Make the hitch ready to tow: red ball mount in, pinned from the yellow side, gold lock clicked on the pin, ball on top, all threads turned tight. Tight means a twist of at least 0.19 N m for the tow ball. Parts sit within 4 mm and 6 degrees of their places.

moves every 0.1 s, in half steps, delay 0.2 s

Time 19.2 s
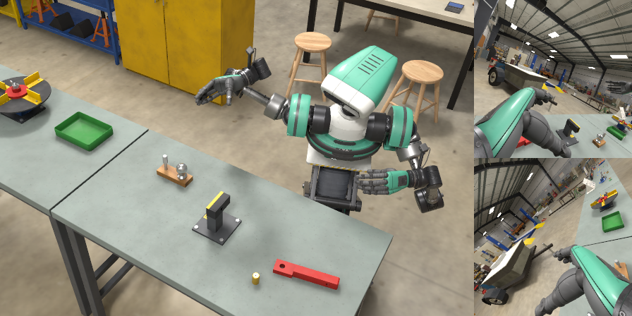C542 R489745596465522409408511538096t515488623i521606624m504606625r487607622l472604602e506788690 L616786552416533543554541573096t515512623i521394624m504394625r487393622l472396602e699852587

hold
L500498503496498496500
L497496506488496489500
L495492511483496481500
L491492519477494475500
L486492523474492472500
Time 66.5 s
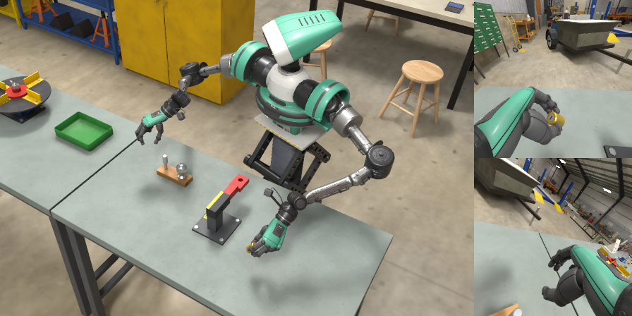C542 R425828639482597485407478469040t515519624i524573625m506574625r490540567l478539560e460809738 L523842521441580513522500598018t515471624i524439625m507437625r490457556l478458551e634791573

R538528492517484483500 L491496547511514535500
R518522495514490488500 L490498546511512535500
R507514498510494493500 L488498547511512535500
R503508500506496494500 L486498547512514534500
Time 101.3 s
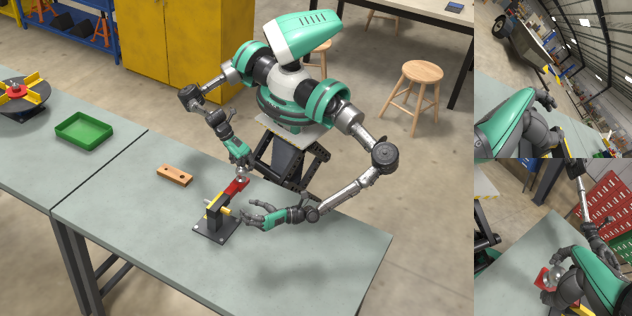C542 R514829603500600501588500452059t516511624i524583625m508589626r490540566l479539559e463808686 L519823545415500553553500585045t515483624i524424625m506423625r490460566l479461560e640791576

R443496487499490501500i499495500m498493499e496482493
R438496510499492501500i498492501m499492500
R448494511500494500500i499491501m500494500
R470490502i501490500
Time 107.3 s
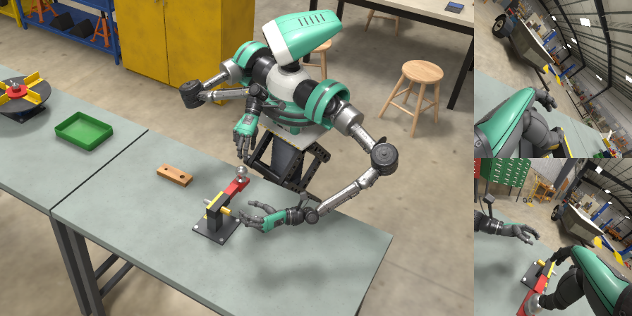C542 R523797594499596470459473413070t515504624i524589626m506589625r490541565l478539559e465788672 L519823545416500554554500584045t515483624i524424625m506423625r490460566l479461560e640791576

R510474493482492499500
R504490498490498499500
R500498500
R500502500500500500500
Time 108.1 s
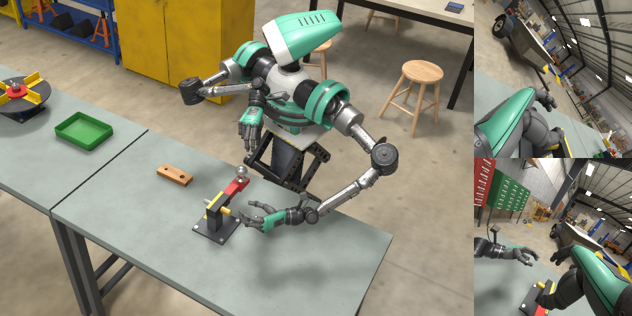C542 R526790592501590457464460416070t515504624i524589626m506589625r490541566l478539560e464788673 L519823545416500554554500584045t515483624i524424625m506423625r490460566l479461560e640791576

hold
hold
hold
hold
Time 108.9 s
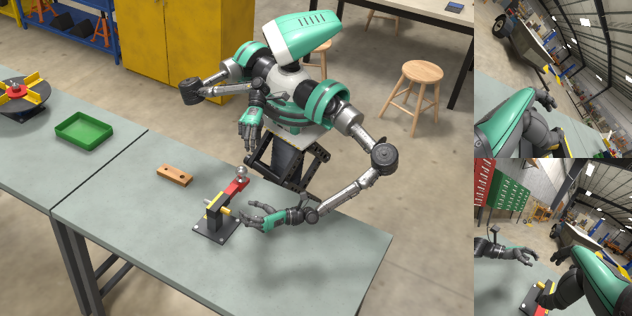C542 R526790592501590457464460416070t515504624i524589626m506589625r490541566l478539560e464788673 L519823545416500554554500584045t515483624i524424625m506423625r490460566l479461560e640791576

done
